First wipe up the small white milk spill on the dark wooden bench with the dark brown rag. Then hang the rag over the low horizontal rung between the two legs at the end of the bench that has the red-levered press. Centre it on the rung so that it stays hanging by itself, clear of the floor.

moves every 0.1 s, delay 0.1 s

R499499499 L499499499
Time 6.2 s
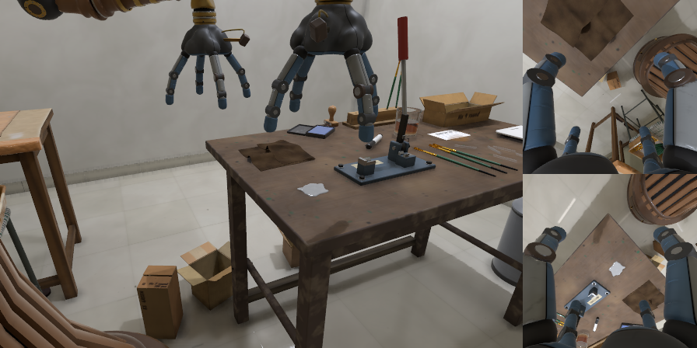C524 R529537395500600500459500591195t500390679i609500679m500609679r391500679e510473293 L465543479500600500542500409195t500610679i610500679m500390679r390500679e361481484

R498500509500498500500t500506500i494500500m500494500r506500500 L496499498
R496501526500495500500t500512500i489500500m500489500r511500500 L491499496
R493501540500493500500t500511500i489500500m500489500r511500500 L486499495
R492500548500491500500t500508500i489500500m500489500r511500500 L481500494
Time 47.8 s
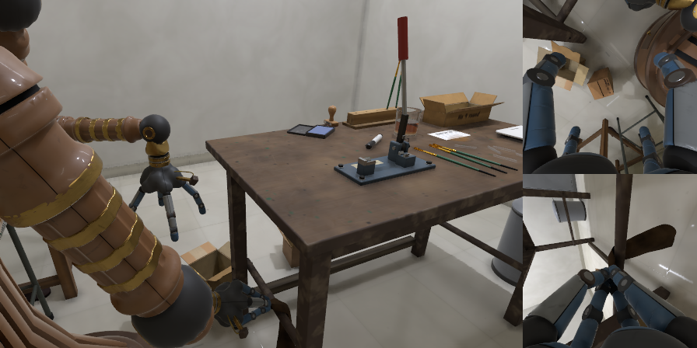C524 R497697437571554545430555546000t500492680i511498684m498510684r491500683e468588332 L427634467500600500542500409195t500610679i610500679m500390679r390500679e324560477

R476526492497500514500
R484527494497500512500
R492528497497499510500
R500528500498499509500
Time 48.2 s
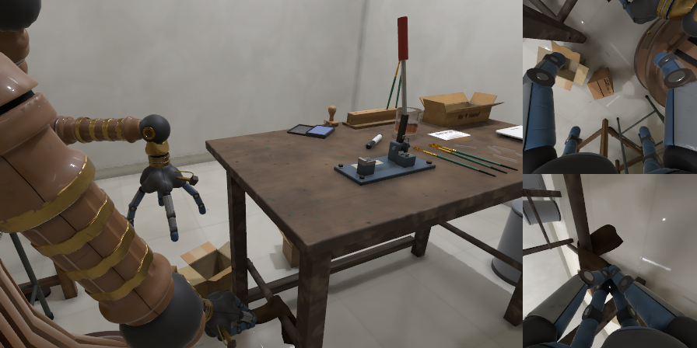C524 R489710434560567542421543544000t500492680i511498684m498510684r491500683e465589333 L427634467500600500542500409195t500610679i610500679m500390679r390500679e324560477

R505526502498500508500
R506523502498500507500
R507521502499500506500
R507518503499500505500
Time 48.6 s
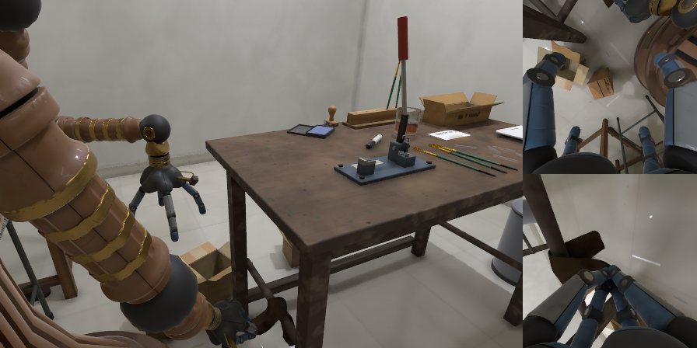C524 R492721435554574541417536543000t500492680i511498684m498510684r491500683e461587343 L427634467500600500542500409195t500610679i610500679m500390679r390500679e324560477

R505509502
hold
R500499499
hold
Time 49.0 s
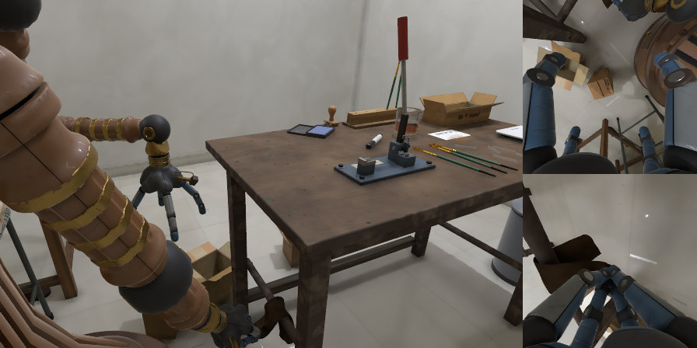C524 R493724436552575541416534543000t500492680i511498684m498510684r491500683e460586347 L427634467500600500542500409195t500610679i610500679m500390679r390500679e324560477

hold
hold
hold
hold
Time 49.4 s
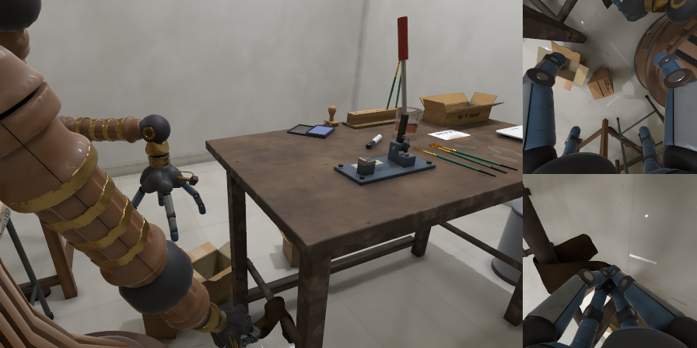C524 R493724436552575540416534543000t500492680i511498684m498510684r491500683e460586347 L427634467500600500542500409195t500610679i610500679m500390679r390500679e324560477

hold
hold
hold
hold
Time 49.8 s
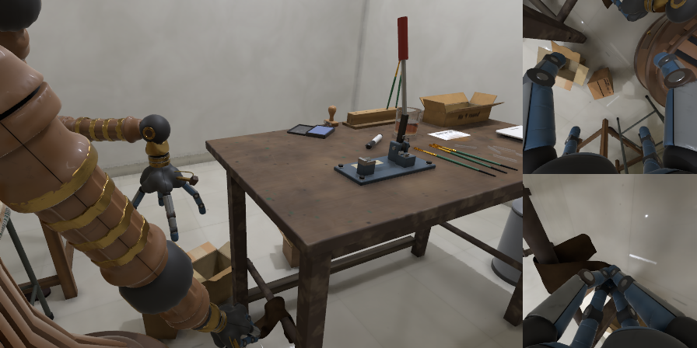C524 R493724436552575540416534543000t500492680i511498684m498510684r491500683e460586347 L427634467500600500542500409195t500610679i610500679m500390679r390500679e324560477

hold
hold
hold
hold
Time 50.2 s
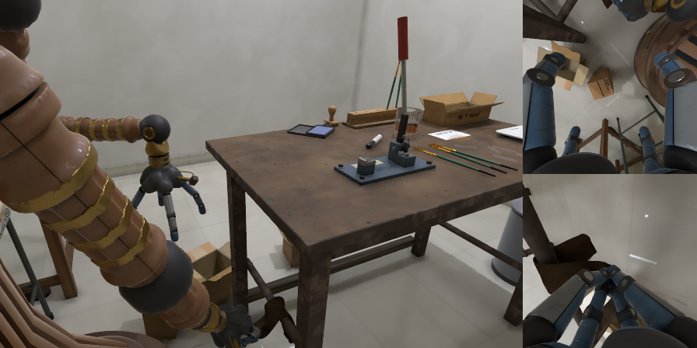C524 R493724436552575540416534543000t500492680i511498684m498510684r491500683e460586347 L427634467500600500542500409195t500610679i610500679m500390679r390500679e324560477

hold
hold
Rt500534474i443502455m502444455r555500456
Rt500522483i457502469m502457469r540500472
